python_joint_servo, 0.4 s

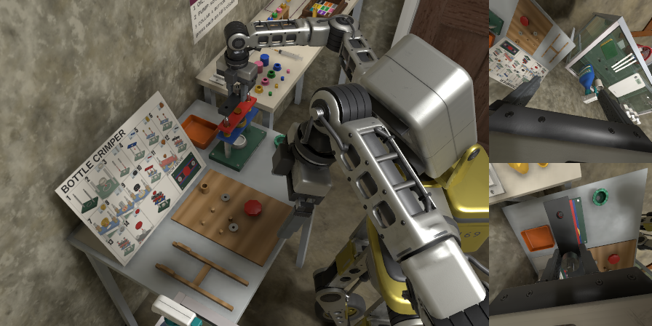R joints 77 85 -73 94 89 -93 -50, 384 -490 1020, 0 0 -100, -85 52 0, 34. L joints -19 147 73 101 136 -97 64, 316 119 1349, 29 0 -96, 0 100 -1, 110. Torso joints 463. Base. Camera 386 533 1953, -1 -63 -78, -100 3 0
right.servo_j([1.336, 1.480, -1.280, 1.643, 1.557, -1.625, -0.865])
right.gripper.move(0.034)
left.servo_j([-0.326, 2.561, 1.278, 1.764, 2.380, -1.690, 1.122])
left.gripper.move(0.110)
torso.move(0.463)
base.move(0.000, 0.000, 0.000)

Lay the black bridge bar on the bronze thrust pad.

right.servo_j([1.292, 1.483, -1.303, 1.647, 1.548, -1.557, -0.864])
right.gripper.move(0.022)
left.servo_j([-0.325, 2.560, 1.278, 1.766, 2.380, -1.690, 1.122])
